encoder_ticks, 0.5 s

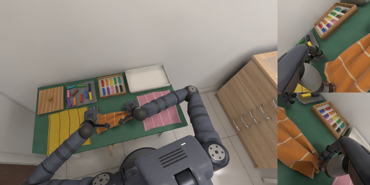R joints 79 17 -88 119 -136 92 -94, 439 45 40, 0 -1 -100, 97 24 0, 2, tips 15 38 124, 21 54 126, 4 57 125, -13 50 121, -28 52 109. L joints 39 72 -49 136 39 -66 56, 459 248 31, 13 -2 -99, -98 15 -13, 70, tips 15 -5 124, 21 -89 125, 4 -90 125, -13 -91 122, -28 -91 109. Torso joints 535. Base. Camera 110 106 924, 45 -16 -88, -28 -96 3
2949,2238,1048,3405,496,3099,976,2,15,38,124,21,54,126,4,57,125,-13,50,121,-28,52,109,2496,2870,1489,3595,2495,1299,2679,70,15,-5,124,21,-89,125,4,-90,125,-13,-91,122,-28,-91,109,535,0,0,2048

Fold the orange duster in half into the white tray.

2949,2238,1048,3405,496,3099,975,1,15,39,124,21,53,125,4,57,125,-13,51,121,-28,52,109,2428,2909,1482,3628,2369,1368,2754,57,15,-14,124,21,-82,125,4,-84,125,-13,-83,122,-28,-85,110,535,0,0,2048
